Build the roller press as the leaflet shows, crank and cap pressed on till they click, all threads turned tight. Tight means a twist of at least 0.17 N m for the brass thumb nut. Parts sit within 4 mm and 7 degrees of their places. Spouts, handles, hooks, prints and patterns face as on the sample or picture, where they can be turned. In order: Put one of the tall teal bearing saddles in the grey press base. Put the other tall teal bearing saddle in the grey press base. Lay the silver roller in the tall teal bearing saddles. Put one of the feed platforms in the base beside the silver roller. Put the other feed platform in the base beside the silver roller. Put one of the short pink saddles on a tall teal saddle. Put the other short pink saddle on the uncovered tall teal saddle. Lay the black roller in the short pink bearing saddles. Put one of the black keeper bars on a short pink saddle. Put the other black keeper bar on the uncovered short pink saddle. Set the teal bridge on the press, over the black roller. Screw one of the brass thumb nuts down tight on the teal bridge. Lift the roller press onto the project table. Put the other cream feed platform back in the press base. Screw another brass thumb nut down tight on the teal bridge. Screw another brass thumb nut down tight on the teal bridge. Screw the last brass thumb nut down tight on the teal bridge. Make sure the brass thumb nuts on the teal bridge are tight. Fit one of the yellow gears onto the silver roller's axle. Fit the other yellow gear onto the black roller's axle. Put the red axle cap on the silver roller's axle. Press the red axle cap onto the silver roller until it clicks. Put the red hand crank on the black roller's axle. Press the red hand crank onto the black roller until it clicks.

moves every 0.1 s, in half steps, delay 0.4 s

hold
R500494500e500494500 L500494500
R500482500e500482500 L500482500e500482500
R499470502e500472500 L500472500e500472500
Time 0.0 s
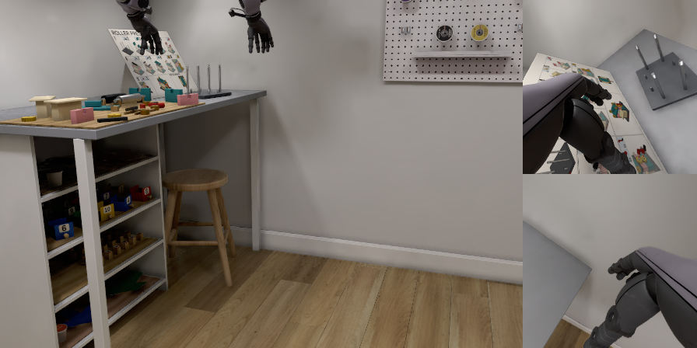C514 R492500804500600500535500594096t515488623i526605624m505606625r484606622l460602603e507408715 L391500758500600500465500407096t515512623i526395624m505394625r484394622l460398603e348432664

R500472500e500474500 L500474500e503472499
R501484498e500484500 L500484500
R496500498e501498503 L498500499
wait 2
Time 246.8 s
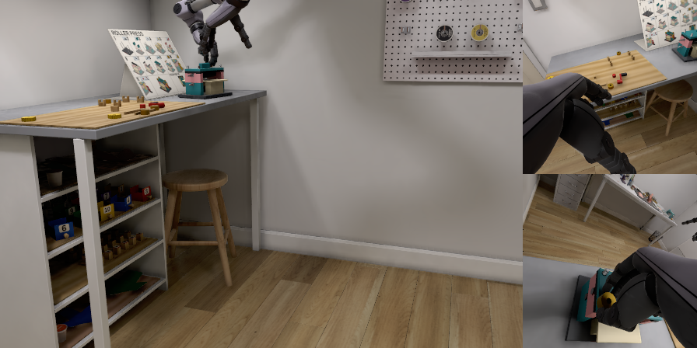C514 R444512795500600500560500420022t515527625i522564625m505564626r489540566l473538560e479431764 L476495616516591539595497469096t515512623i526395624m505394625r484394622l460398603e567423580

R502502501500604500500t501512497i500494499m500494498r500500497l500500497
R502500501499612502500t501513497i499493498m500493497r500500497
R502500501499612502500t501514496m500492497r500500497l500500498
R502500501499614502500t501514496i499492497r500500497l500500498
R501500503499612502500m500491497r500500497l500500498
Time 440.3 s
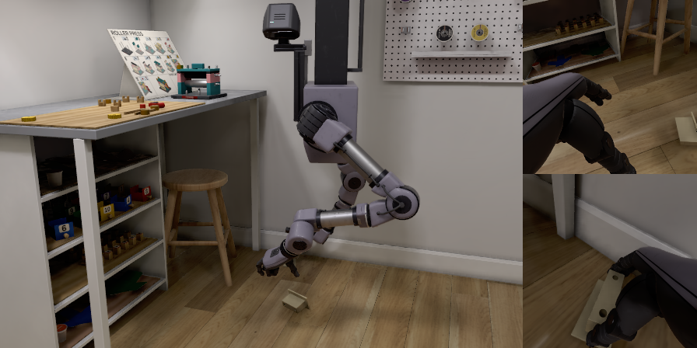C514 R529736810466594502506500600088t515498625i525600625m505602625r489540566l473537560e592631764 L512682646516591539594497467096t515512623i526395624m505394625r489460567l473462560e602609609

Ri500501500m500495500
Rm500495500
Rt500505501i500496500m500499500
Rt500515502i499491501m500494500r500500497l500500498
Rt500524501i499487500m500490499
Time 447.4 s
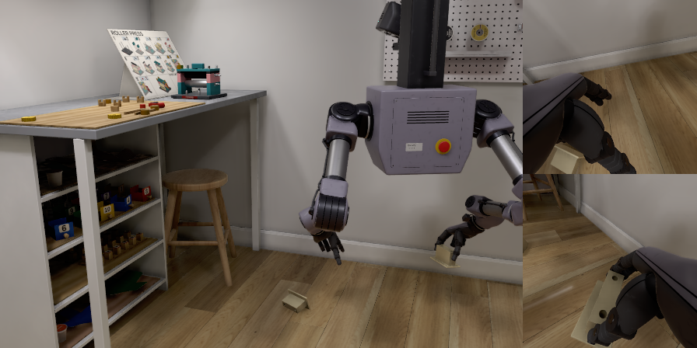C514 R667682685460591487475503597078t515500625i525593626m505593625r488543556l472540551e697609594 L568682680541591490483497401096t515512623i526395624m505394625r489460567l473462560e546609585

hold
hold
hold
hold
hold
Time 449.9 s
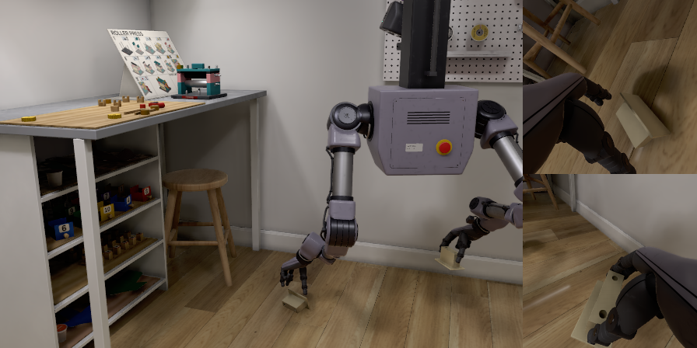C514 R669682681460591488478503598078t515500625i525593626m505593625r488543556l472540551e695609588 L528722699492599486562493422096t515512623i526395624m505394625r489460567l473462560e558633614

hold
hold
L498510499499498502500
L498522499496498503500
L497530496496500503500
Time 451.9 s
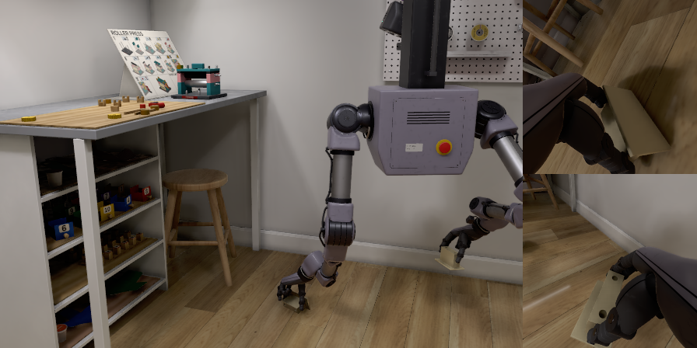C514 R669682681460591488478503598078t515500625i525593626m505593625r488543556l472540551e695609588 L525739701484598486566500425091t515508624i525403627m505400625r489460567l473462560e559638629

Lm500505500
Lm500505500
Lm500505500
Lt500493501i500498499m500502500r500500499
Lt500484503i500502501m500504500r500500497l500500498
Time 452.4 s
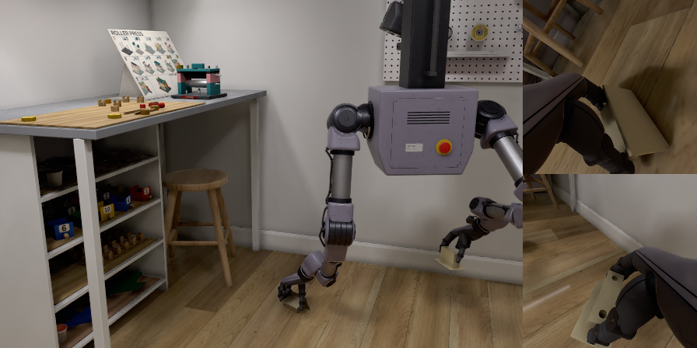C514 R669682681460591488478503598078t515500625i525593626m505593625r488543556l472540551e695609588 L525739701484598486566500425087t515507624i525401626m505408625r489460567l473462560e559638629

Lt500477502i500505501m500508499
Lt500479502i500505501m500511499r500500497l500500497
Lt501482501i500505501m500514498r500500497
Lm500515498r500500497l500500498
Lr500500497l500500498
L500492500r500500497l500500498
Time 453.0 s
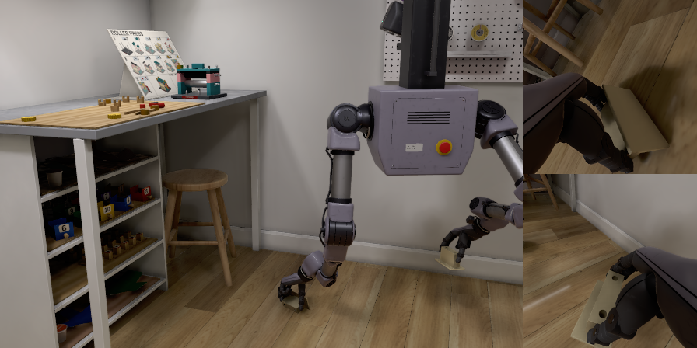C514 R669682681460591488478503598078t515500625i525593626m505593625r488543556l472540551e695609588 L525739701484598486566500425081t515502625i525403627m505408625r489460564l473462558e559638629

L500482500
L500470500t500482501m500514499r500499498l500499498
L500462500
L500460500
L502460496498500499500r500499499l500499498
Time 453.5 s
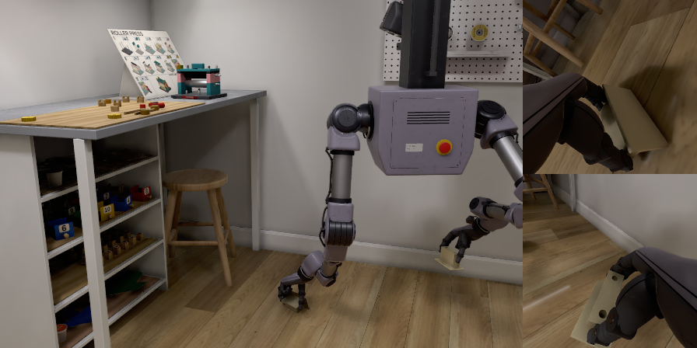C514 R669682681460591488478503598078t515500625i525593626m505593625r488543556l472540551e695609588 L525738701485598486566500425080t515502625i525404627m505409625r489460559l473462555e559638628

Rt500520501i500487501 L505454476495508488500
L512448453492518476500
L528442443492530467500r500499499l500499499
L547440445494538462500
L563438458499540462500
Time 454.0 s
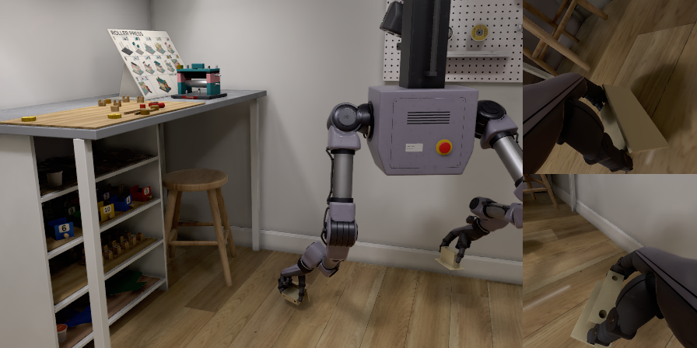C514 R669682681460591488478503598078t515500625i525593626m505593625r488543556l472540551e696609588 L525729700485598486566499425080t515501625i525404627m505408625r488459557l473461552e559636622

L570436470505542462500
L573434478510540467500
L571434482511538470500
L571432482511536472500
L571432483513534473500
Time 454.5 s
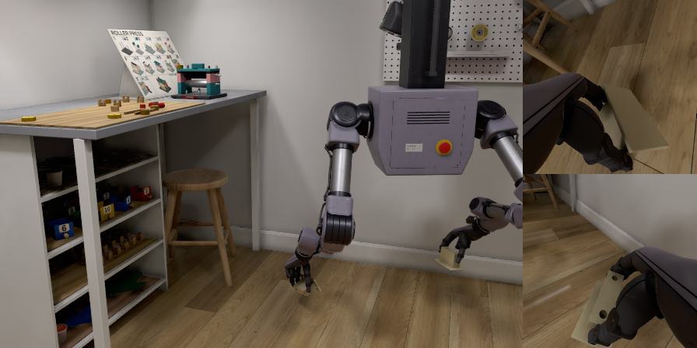C514 R668682681460591488478503598078t514500625i525593626m505593625r488543556l472540551e696609588 L536713687509598482540480411080t515501625i525404627m505408625r488458556l472460551e553626602

Rt502520501i499487500m499487499 L567434486514530476500
L559442489513526478500
L547452490512520481500
L535462493509516487500
L525472494507512490500
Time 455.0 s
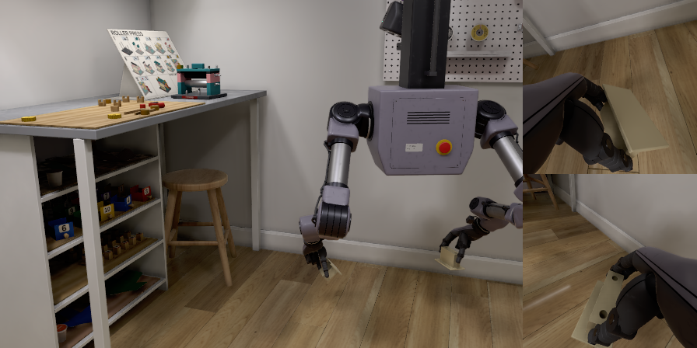C514 R669682681460591488478503598078t514500625i525593626m505593625r488543556l472540551e696609588 L556695682528595485501484401080t515501625i525404627m505408625r488458556l472460551e548615591

L515482496504506493500
L507490499
L502498501501502498500
hold
hold
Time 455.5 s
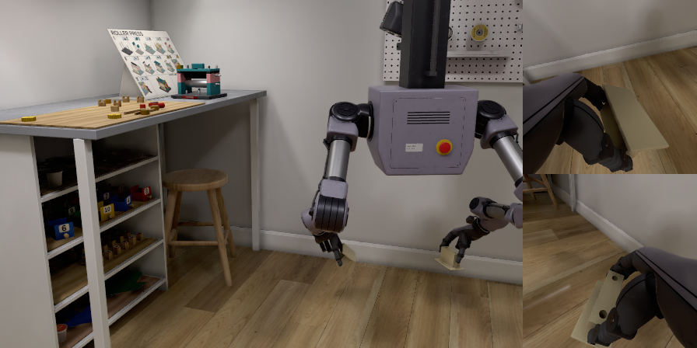C514 R669682681460591488478503598078t515500625i525593625m505593625r488543556l472540551e696609588 L569683680539591489482496402080t515501625i525404627m505408625r488458556l472460551e546610586

hold
R500496500 L500496500
R500490500e500490500 L500490500e503492499
R500484500e500482500 L500484500e503482499
R500476500e500476500 L500478500e502476501
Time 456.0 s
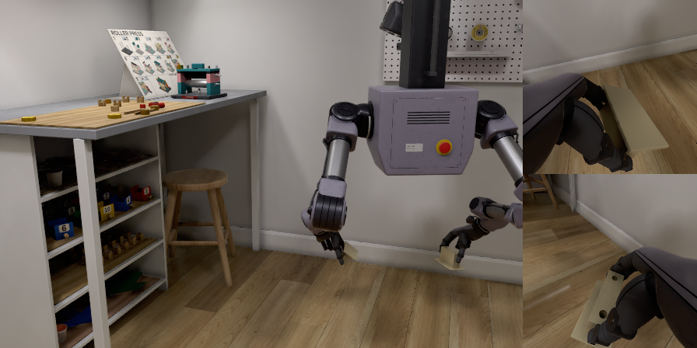C514 R669682681460591488478503598078t515500625i525593625m505593625r488543556l472540551e695609588 L570682680540591489480497402080t515501625i525404627m505408625r488458556l472460551e545609586

R500470500e500470500 L500470500e500470500
R500464500t503520501i499487501m499487500e500464500 L500464500e500464500
R500458500e502458501 L500458500e500458500
R500452500e503456499 L500452500e498456499
R500450500e504456497 L500450500e496456498
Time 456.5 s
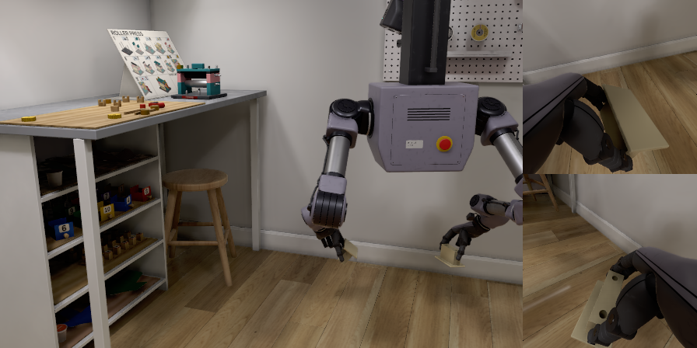C514 R669678681460591488478503598078t515500625i525593625m505593625r488543556l472540551e695606588 L570678680540591489480497402080t515501625i525404627m505408625r488458556l472460551e545606586

R500452500e504456497 L500452500e496456498
R500458500e502460501 L500458500e500460500
R502460501t500520501m499488499e502458501 L500460500e500458500
R502458501e502458501 L500458500e500458500
R500458500e500458500 L500458500e500458500
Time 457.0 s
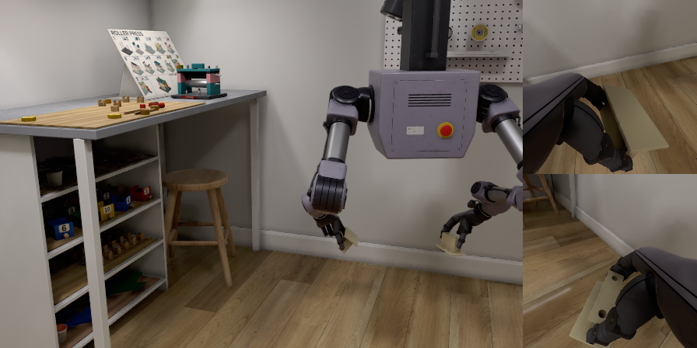C514 R669666681460591488478503598078t516499625i525593626m505593626r488543556l472540551e696595587 L570666680540591489480497402080t515501625i525404627m505408625r488458556l472460551e544595586

R500458500e500458500 L500458500e500458500
R500458500e500458500 L500458500t500483501i500504501e500458500
R500458500e500458500 L500458500e500458500
R500460500e500458500 L500460500e500460500
R500458500e500458500 L500458500e500458500
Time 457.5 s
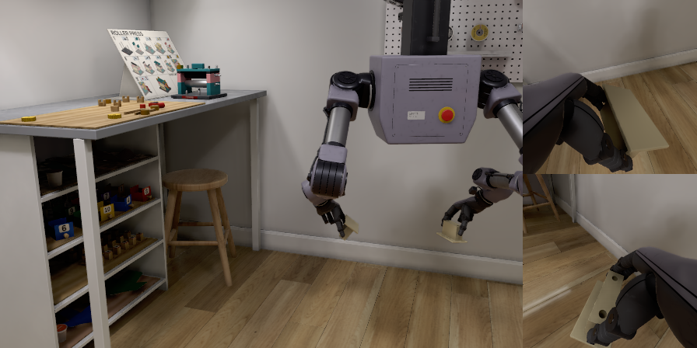C514 R669655681460591488478503598078t515499625i525593626m505593626r488543556l472540551e696584587 L570655680540591489480497402080t515501625i525404627m505408625r488458556l472460551e544584585

R500456500e500458500 L500458500e500458500
R500460500e500458500 L500460500e500460500
R500462500e500460500 L500462500e500460500
R500456500e500456500 L499456502e498456499
R500456500e500456500 L500456500t502483502i500504501m500513499e500456500
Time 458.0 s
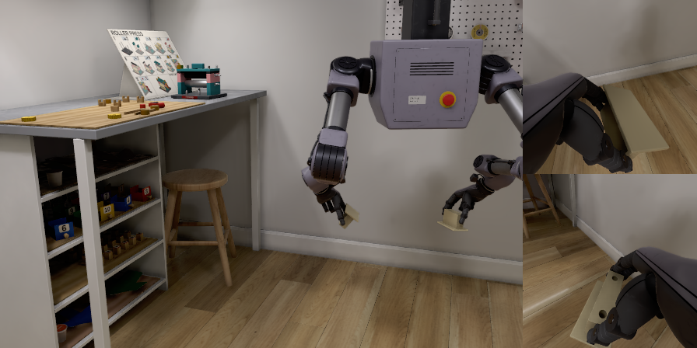C514 R669644681460591488478503598078t515499625i525593626m505593626r488543556l472540551e696573587 L570644680540591489480497402081t514502625i525403627m505409625r488458556l472460551e544572585

R500456500e500458500 L500456500e500458500
R500456500e500458500 L500456500e500458500
R500460500e500460500 L500460500e500460500
R500460500e500460500 L500460500e500460500
R500462500e500460500 L500462500e500460500
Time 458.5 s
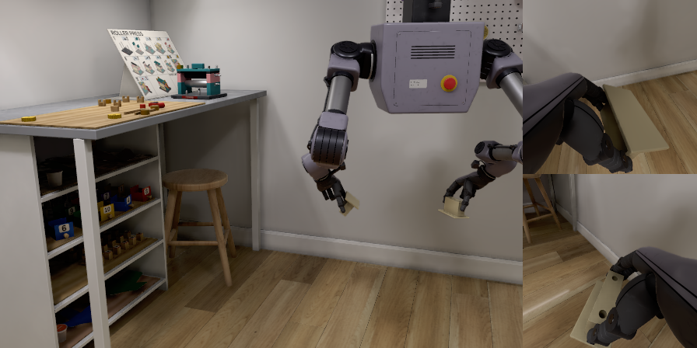C514 R669633681460591488478503598078t515499625i525593626m505593626r488543556l472540551e696561587 L570632680540591489480497402081t514502625i525404627m505409625r488458556l472460551e544561586

R500458500e502458501 L500460500e500458500
R500454500e502456501 L500456500e500456500
R500456500e502458501 L500456500e498458499
R500460500e500460500 L500458500e500458500
R500462500e500460500 L500462500e500460500
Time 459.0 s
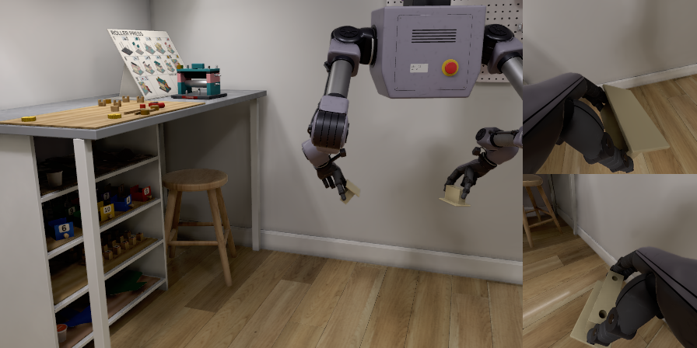C514 R669622681460591488478503598078t515499625i525593626m505593626r488543556l472540551e696550587 L570622680540591489480497402081t515503625i525404627m505409625r488458556l472460551e544550585

R500460500e500460500 L500460500e500460500
R502460501t500520501i500486501m499488499e500460500 L499460502e500460500
R500458500i500486501m499488499e502458501 L500458500e500458500
R500456500i500487501m499488499e500458500 L500458500e500458500
R500456500i500487500m499488499e500458500 L500456500t500482501i501504501e498458499
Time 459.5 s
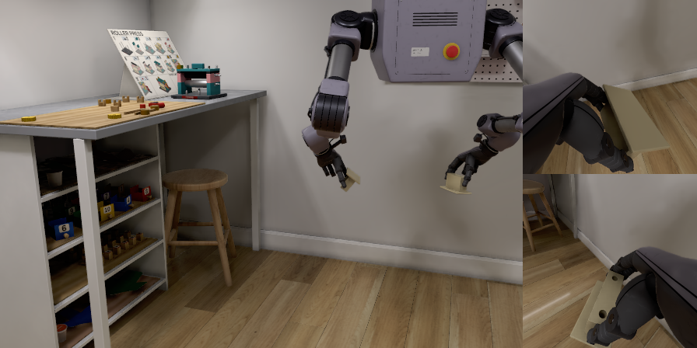C514 R669611681460591488478503598078t515499625i525593626m505593626r488543556l472540551e696539587 L570610680540591489480497402081t515503625i525404627m505409625r488458556l472460551e544539585

R500458500e500460500 L500458500e500458500
R500460500e500460500 L500458500e500458500
R500460500e500460500 L500462500e500460500
R500466500e499462502 L500466500e502462501
R500472500e496464503 L500472500e504464502
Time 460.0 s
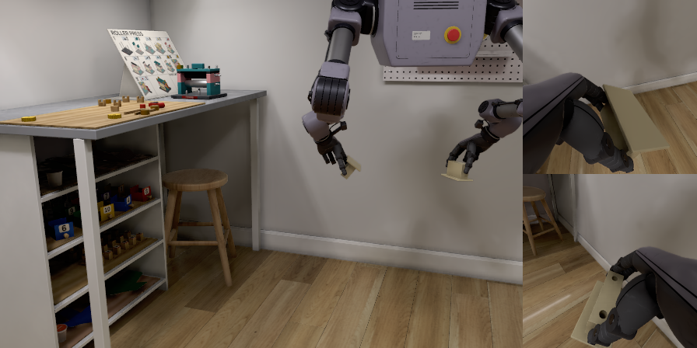C514 R669599681460591488478503598078t514499625i525592626m505593626r488543556l472540551e696528587 L570599680540591489480497402081t515503625i525404627m505409625r488458556l472460551e544528585

R500478500e496474503 L500478500e504474502
R499486502e499486502 L499486502e502486501
R499492502
R500496500 L500496500
hold
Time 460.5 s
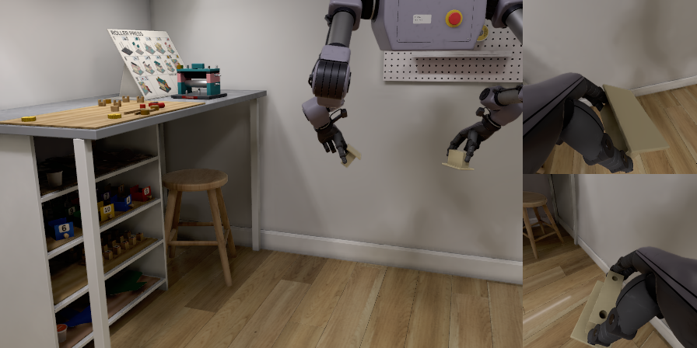C514 R669590681460591488478503598078t514499625i525592626m505593626r488543556l472540551e696517587 L570589680540591489480497402081t515502625i525404627m505409625r488458556l472460551e545517586

hold
hold
hold
R500496500 L500496500
R500490500e502492501 L500492500e500492500
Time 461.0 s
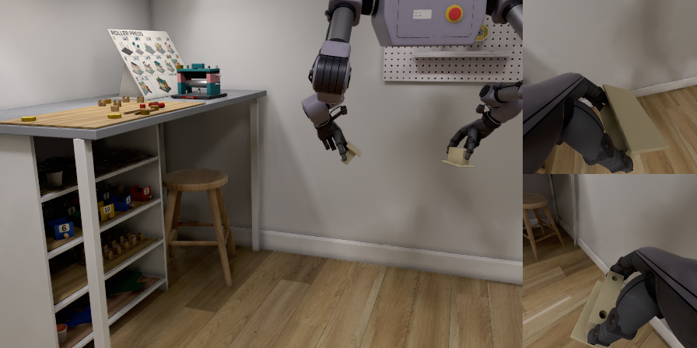C514 R669588681460591488478503598078t514499625i525592626m505593626r488543556l472540551e695515588 L570588680540591489480497402081t515502625i525404627m505409625r488458556l472460551e545515586

R500484500e502484501 L500484500e500484500
R500476500e500476500 L500476500e500476500
R500470500t502520501i500487501m499488499e500470500 L500470500e500470500
R500464500e500464500 L500464500e500464500
R502458501e502460501 L500458500e500460500
R502452501e503458499 L499452502e498456499
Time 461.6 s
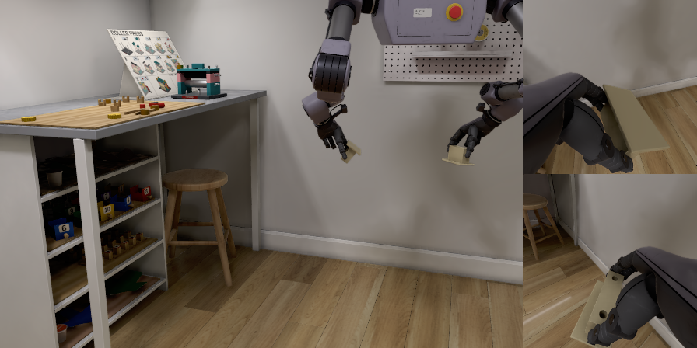C514 R669586681460591488478503598078t514499625i525592626m505593626r488543556l472540551e696514587 L570586680540591489480497402081t515502625i525404627m505409625r488458556l472460551e545514586

R500448500e503454499 L500448500e496454498
R500452500e501456498 L500452500e498456499
R500456500e500458500 L500458500e498458499
R500458500e500458500 L500458500e500458500
R500458500e500458500 L500458500e500456500
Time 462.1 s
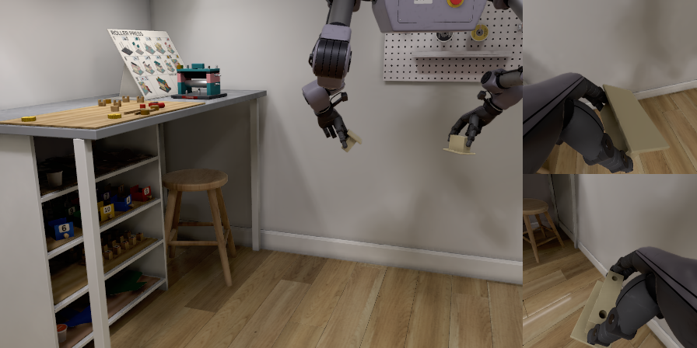C514 R669576681460591488478503598078t515499625i525593626m505593626r488543556l472540551e696504587 L570576680540591489480497402081t515502625i525404627m505409625r488458556l472460551e544504586

R500460500i500486500m499488498e500458500 L500460500e500458500
R500458500e500458500 L500458500e500458500
R500454500e500456500 L500454500e498456499
R500458500i500487500m499488499e500458500 L500458500e500458500
R500458500e502458501 L500458500e500458500
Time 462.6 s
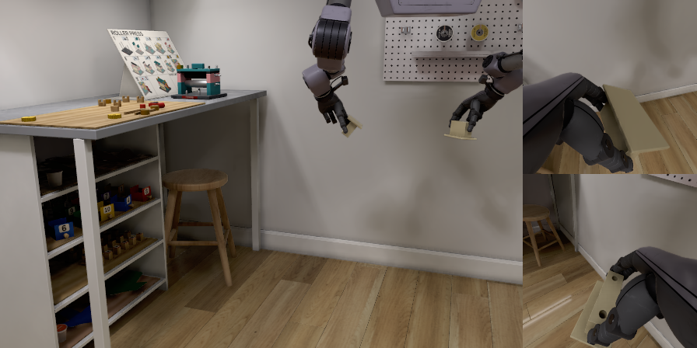C514 R669563681460591488478503598078t515499625i525593626m505593626r488543556l472540551e696492587 L570563680540591489480497402081t515502625i525404627m505409625r488458556l472460551e544492585

R500458500e500458500 L500458500e500458500
R500454500e503456499 L500456500e498456499
R500458500e500458500 L500458500e498458499
R500460500e500460500 L500460500e500460500
R500460500e500460500 L500460500e500460500
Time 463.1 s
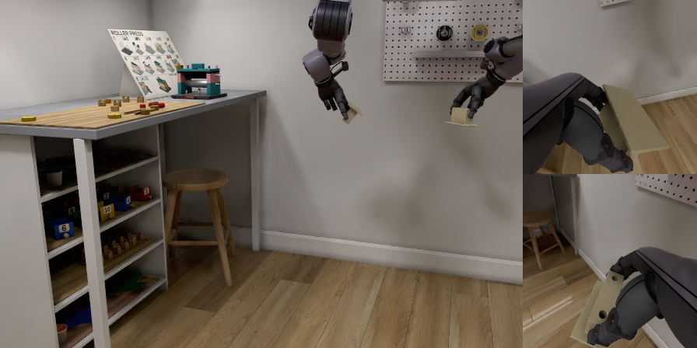C514 R669552681460591488478503598078t515499625i525592625m505592626r488543556l472540551e696481587 L570552680540591489480497402081t515502625i525404627m505409625r488458556l472460551e544481586

R500460500e500460500 L500460500e500460500
R500460500e502460501 L500460500e500460500
R500460500e500460500 L500460500e500460500
R500458500e500458500 L500460500e500458500
R500458500e502458501 L500458500e498458499
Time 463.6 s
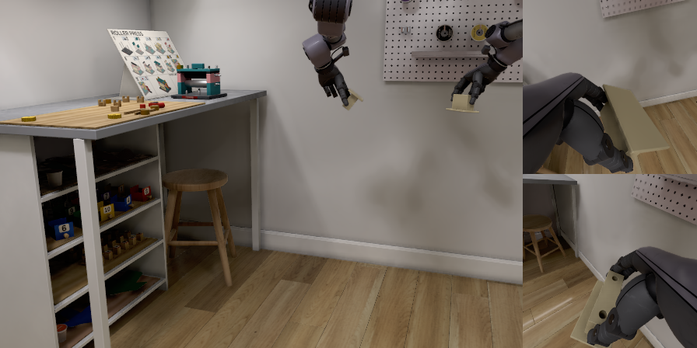C514 R669541681460591488478503598078t515499625i525592625m505592626r488543556l472540551e696469587 L570541680540591489480497402081t515502625i525404627m505409625r488458556l472460551e544469585

R500458500e502458501 L499456502e498458499
R500460500e500460500 L500460500e500460500
R500458500e500460500 L500460500e500458500
R500460500e500460500 L500460500e500460500
R500460500e502460501 L500460500e500460500
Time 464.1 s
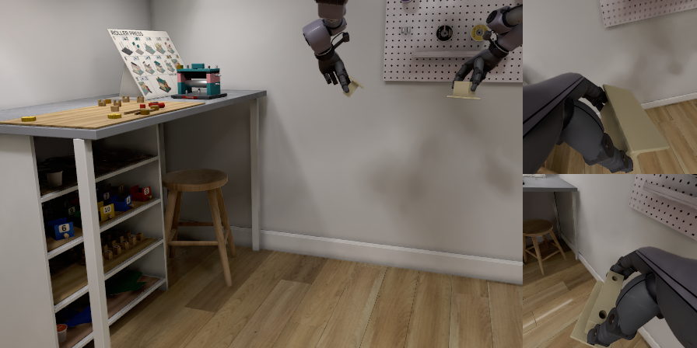C514 R669530681460591488478503598078t515499625i525592625m505592626r488543556l472540551e696458587 L570530680540591489480497402081t515502625i525404627m505409625r488458556l472460551e544458585

R500460500e502460501 L500460500e500460500
R502456501e502458501 L500458500e500458500
R500460500t502520501i500487501m499488499e500458500 L500460500e500458500
R500458500e500458500 L500458500e500458500
R500458500i500487501m499488499e500458500 L500458500e500458500
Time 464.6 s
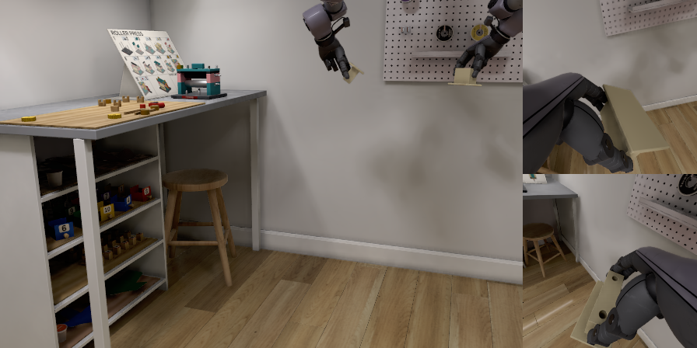C514 R669519681460591488478503598078t515499625i525592625m505592626r488543556l472540551e696448587 L570519680540591489480497402081t515502625i525404627m505409625r488458556l472460551e544448585

R500458500i500487500m499488499e500458500 L500458500e498458499
R500458500i500487500m499488499e500458500 L500458500e500458500
R500458500i500487500m499488499e500458500 L500458500e500458500
R500458500t501520501i500487501m499488499e500458500 L500458500e500458500
R500462500i500487501m499488499e499460502 L499462502e502460501
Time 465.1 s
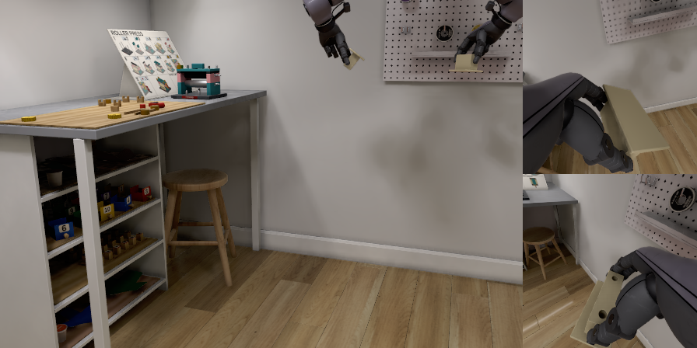C514 R669508681460591488478503598078t515499625i525592626m505592626r488543556l472540551e696437587 L570508680540591489480497402081t515502625i525404627m505409625r488458556l472460551e544437585

R500470500i500487501m499488499e496464503 L499470502e503464504
R499478502i500487500m499488499e498474504 L500478500e504474502
R499486502i500487500m499488499e499486502 L500486500t501483502i501504501e502484501
R500492500i500487500m499488499 L500492500i501504501m499512500
Ri500487501m499488499 Li501504501m499512500
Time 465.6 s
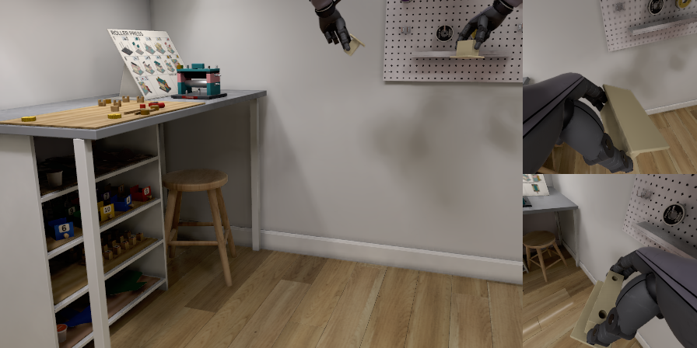C514 R669497681460591488478503598078t515499625i525592626m505592626r488543556l472540551e696425587 L570497680540591489480497402081t515502625i525404627m505409625r488458556l472460551e544425586

Ri500487501m499488499 Lt501483501i501504501m499512499
Ri500487501m499488499 Li501504501m499513499
Ri500487500m499488499 Li501504501m499513499
Ri500487500m499488499 Li501504501m499513499
Ri500487500m499488499 Li501504501m499512499 B502503504
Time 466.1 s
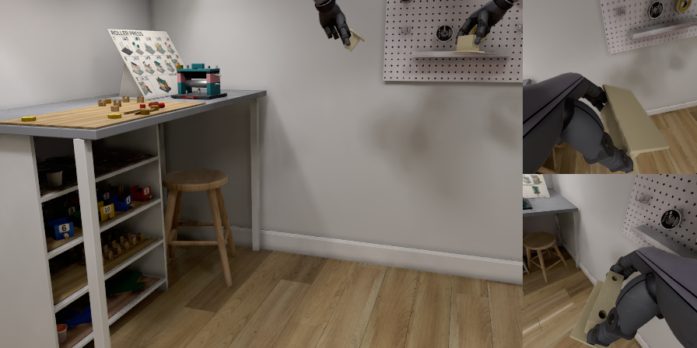C514 R669494681460591488478503598078t515499625i525592626m505592626r488543556l472540551e695422588 L570494680540591489480497402081t515503625i525404627m505409626r488458556l472460551e545422586

Ri500487501m499488499 Li501504501m499512499 B508511513
Rt500520501i500487501m499488499 Li501504501m499512499 B515521525
Ri500487501m499488499 Li501504501m499512499 B522531537
Ri500487500m499488499 Li501504501m499512499 B528540547
Ri500487500m499488499 Li501504501m499512499 B532548555
Rt502520501i500487500m499488499 Li501504501m499512499 B534552560
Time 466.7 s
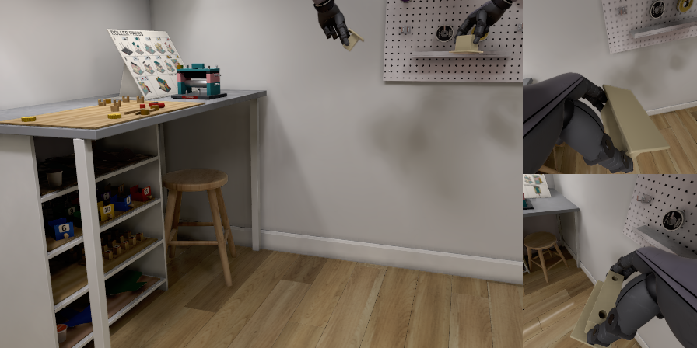C514 R666494683460591488477503597078t515499625i525592626m505592626r488543556l472540551e694421590 L568494680541591490482497402081t515503625i525404627m505410626r488458556l472460551e544421586

Ri500487501m499488499 Li501504501m499512499 B535555563
Ri500487501m499488499 Li501504501m499512499 B535553562
Ri500487501m499488499 Li501504501m499512499 B533549558
Ri500487500m499488499 Li501504501m499512499 B529543551
Ri500487500m499488499 Li501504501m499512499 B523535541
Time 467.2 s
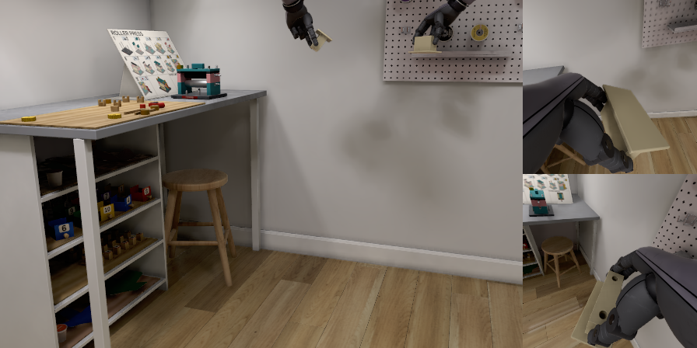C514 R635494704463591481460503591078t514499625i525592626m505593626r488543556l472540551e680422618 L539494684542591497499497400081t515503625i525404627m505410626r488458556l472460551e532421587

Ri500487500m499488499 Li501504501m499512499 B518526531
Ri500487501m499488499 Li501504501m499512499 B511516519
Ri500487501m499488499 Li501504501m499512499 B505505508
Ri500487501m499488499 Li501504501m499512499 B508502507
Ri500487500m499488499 Li501504501m499512499 B518503515
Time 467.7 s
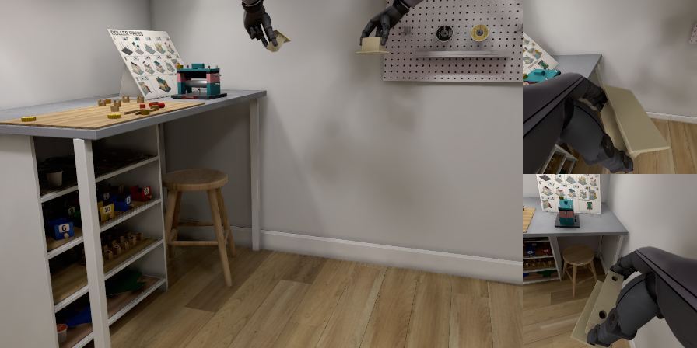C514 R596494721468591474442503582078t515499625i525592626m505592626r488543556l472540551e657422645 L505494682542591506519497402081t515503625i525404627m505410626r488458556l472460551e519421585

Ri500487500m499488499 Li501504501m499512499 B531506526
Ri500487500m499488499 Li501504501m499512499 B542509535
Ri500487500m499488499 Li501504501m499512499 B551512542
Ri500487501m499488499 Li501504501m499512499 B558514548
Ri500487501m499488499 Li501504501m499512499 B563516553
